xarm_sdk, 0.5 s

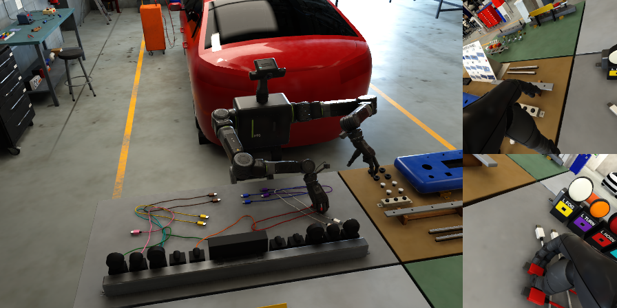R 456 195 18, -2 13 -99, 98 19 0, 15, tips 15 31 125, 24 62 126, 6 62 126, -10 40 66, -22 39 60. L 441 370 215, 8 -11 -99, -77 -64 0, 96, tips 15 12 123, 24 -105 124, 6 -106 125, -10 -40 66, -21 -39 60. Base. Camera 1666 -402 1191, -83 12 -55, 16 99 -3
right.set_servo_cartesian([456.3, 195.4, 17.6, 179.9, -7.6, 101.2])
right.set_gripper_position(136)
right.move_thumb(14.8, 31.2, 125.0)
right.move_index(24.1, 61.6, 126.1)
right.move_middle(6.3, 61.6, 126.0)
right.move_ring(-9.6, 39.8, 66.1)
right.move_little(-21.6, 39.0, 59.7)
left.set_servo_cartesian([440.8, 370.2, 215.1, 179.8, -7.7, -50.0])
left.set_gripper_position(850)
left.move_thumb(15.1, 12.3, 123.0)
left.move_index(24.0, -105.4, 124.3)
left.move_middle(6.1, -106.2, 125.3)
left.move_ring(-9.8, -40.3, 66.0)
left.move_little(-21.3, -39.1, 59.5)
base.move(0.0, 0.0, 0.0)

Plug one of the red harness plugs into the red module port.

right.set_servo_cartesian([456.0, 195.6, 13.2, 179.9, -7.6, 101.2])
right.set_gripper_position(0)
right.move_thumb(16.6, 44.5, 120.8)
right.move_index(23.1, 56.4, 123.8)
right.move_middle(5.9, 56.6, 123.6)
right.move_ring(-9.6, 40.1, 62.3)
right.move_little(-20.5, 39.0, 56.4)
left.set_servo_cartesian([440.7, 370.2, 215.2, 179.8, -7.7, -50.0])
left.move_thumb(15.0, 12.0, 123.1)
left.move_index(23.6, -105.5, 124.3)
left.move_ring(-10.0, -40.3, 66.3)
left.move_little(-21.0, -39.2, 59.4)
